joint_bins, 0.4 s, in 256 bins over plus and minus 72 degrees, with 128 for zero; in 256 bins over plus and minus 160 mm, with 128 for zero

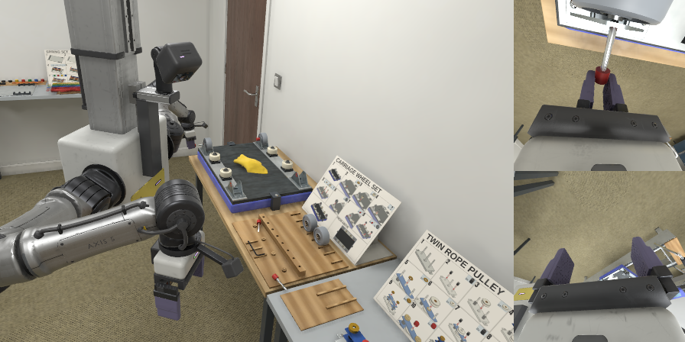R joints 151 73 -130 107 111 -104 31, 406 -448 438, 0 0 -100, 0 -100 0, 94. L joints 70 128 -126 67 136 -47 133, -124 825 112, 9 7 -99, 60 -80 0, 17. Torso joints 346. Base. Camera 617 -883 932, -18 87 -46, 97 24 7

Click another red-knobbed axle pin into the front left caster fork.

128 128 128 128 128 128 128 255 129 127 128 127 128 128 128 0 128 128 128 128
